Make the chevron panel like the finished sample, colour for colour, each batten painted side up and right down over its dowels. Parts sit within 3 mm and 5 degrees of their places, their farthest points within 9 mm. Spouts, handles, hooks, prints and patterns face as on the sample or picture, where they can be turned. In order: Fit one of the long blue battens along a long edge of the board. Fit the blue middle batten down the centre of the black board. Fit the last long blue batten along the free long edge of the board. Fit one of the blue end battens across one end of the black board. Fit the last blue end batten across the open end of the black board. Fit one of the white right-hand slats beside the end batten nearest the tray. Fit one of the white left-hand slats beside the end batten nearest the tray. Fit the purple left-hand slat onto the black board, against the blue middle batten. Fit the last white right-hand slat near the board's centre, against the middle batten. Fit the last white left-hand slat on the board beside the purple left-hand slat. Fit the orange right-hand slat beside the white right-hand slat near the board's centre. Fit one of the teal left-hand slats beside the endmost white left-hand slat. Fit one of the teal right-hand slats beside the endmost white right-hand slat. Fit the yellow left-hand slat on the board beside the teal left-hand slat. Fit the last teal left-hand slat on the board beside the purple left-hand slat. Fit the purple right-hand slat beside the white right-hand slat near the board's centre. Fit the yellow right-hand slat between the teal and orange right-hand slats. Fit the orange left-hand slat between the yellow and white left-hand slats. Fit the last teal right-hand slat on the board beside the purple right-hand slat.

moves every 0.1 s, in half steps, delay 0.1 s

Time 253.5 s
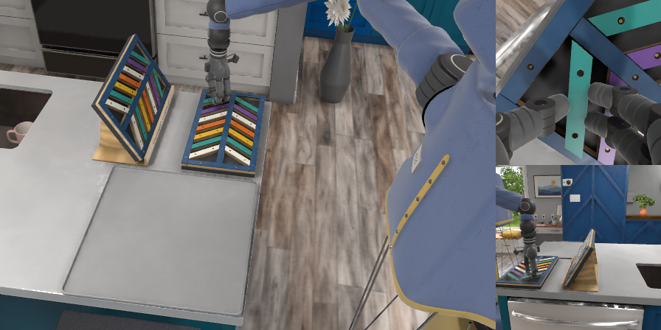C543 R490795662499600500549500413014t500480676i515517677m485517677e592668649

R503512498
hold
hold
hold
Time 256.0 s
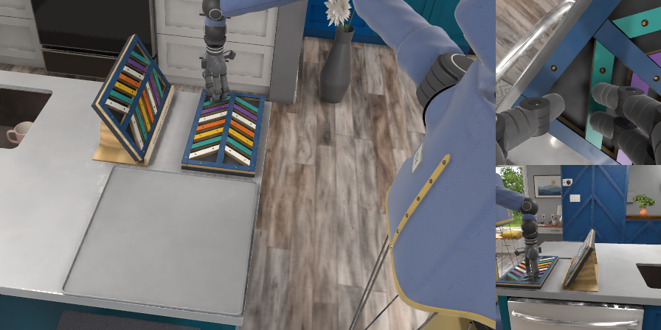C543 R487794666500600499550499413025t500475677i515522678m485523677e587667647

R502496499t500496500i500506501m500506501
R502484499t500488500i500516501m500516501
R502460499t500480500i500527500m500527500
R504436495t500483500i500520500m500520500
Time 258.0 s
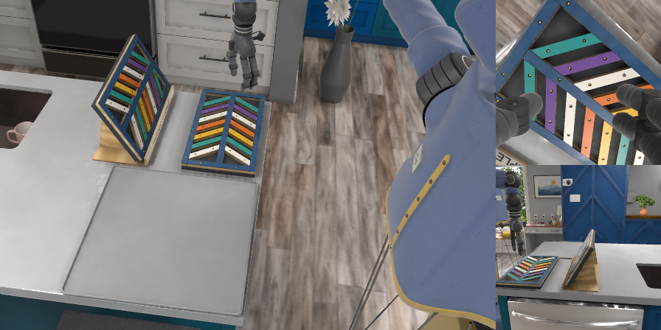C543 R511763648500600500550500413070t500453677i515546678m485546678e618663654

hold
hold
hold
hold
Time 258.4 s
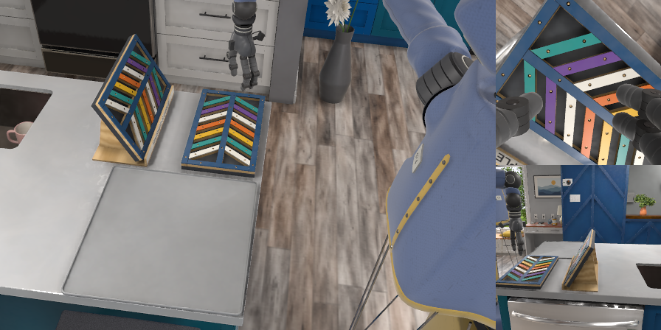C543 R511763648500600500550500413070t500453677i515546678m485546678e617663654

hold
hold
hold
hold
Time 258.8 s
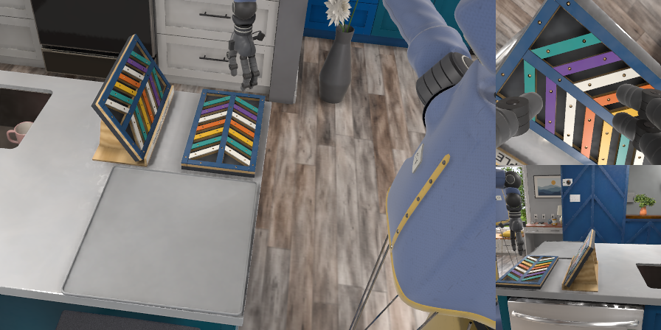C543 R511763648500600500550500413070t500453677i515546678m485546678e617663654

done
